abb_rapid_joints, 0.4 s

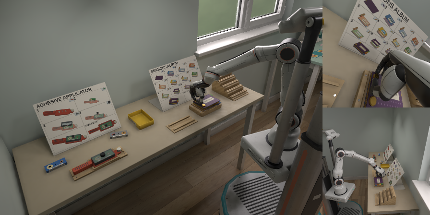R joints -39 7 117 -49 35 55, 532 316 57, 0 0 -100, 99 11 0, 8, tips 24 44 154, 25 84 156, 9 62 104, -14 57 93, -30 56 83. Torso joints 378. Base. Camera -726 951 924, 80 -24 -54, -32 -95 -4
MoveAbsJ [-39.2,6.5,117.3,-49.2,35.1,54.7], vmax, fine, tool0;
g_MoveTo 7.9;
Set_thumb [24.2,43.9,154.0];
Set_index [25.4,84.3,156.1];
Set_middle [9.2,61.8,103.7];
Set_ring [-14.2,57.3,92.8];
Set_little [-30.3,55.7,83.4];
Set_torso [377.7];
Set_base [0.0,0.0,0.0];

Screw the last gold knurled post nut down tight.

MoveAbsJ [-46.2,14.9,106.5,-61.8,66.9,81.2], vmax, fine, tool0;
g_MoveTo 0.0;
Set_thumb [25.3,48.5,152.5];
Set_index [26.4,81.3,155.1];
Set_middle [9.2,61.6,96.6];
Set_ring [-14.2,57.3,86.9];
Set_little [-28.9,57.5,77.6];
Set_base [0.1,-0.3,0.0];
